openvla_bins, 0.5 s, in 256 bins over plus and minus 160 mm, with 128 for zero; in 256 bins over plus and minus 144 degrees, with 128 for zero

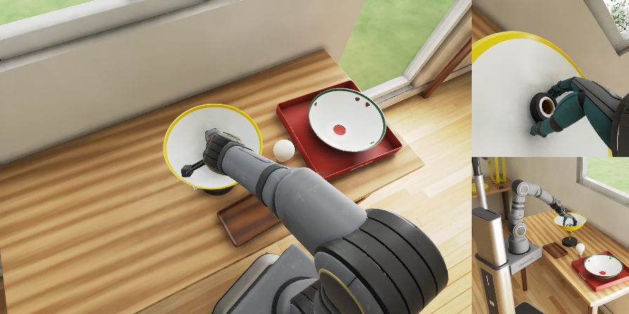R -54 -6 734, -1 48 88, -18 -86 47, 65, tips 12 0 105, 20 78 106, 6 78 106. Base. Camera 797, 1 -47 -88

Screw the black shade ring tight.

129 128 129 128 118 109 206 128 128 128 128 128 128 128 128 128 128 128 128
